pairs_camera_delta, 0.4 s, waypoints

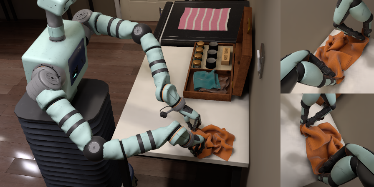R 227 233 1386, 13 76 63, 88 -38 27, 0, tips 10 27 104, 17 35 103, 4 37 105. L 226 147 1468, 20 78 59, -93 -4 36, 0, tips 12 -32 106, 18 -42 106, 3 -42 105. Base. Camera 1087, -10 -77 -62

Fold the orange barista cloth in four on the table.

R: position x=-7 y=-27 z=-21 rotation rx=+0.1 ry=+0.5 rz=+0.4 grip=+1 thumb thumb_x=+2 thumb_y=+7 thumb_z=-2 index index_x=+0 index_y=-2 index_z=-1 middle middle_x=-1 middle_y=-2 middle_z=-1 | L: position x=-7 y=-27 z=-5 rotation rx=+0.4 ry=-0.4 rz=+0.4 thumb thumb_x=+3 thumb_y=-23 thumb_z=-9 index index_x=-2 index_y=+14 index_z=-6 middle middle_x=+1 middle_y=+6 middle_z=-3 | base forward=+0 left=+0 turn_left=+0.0
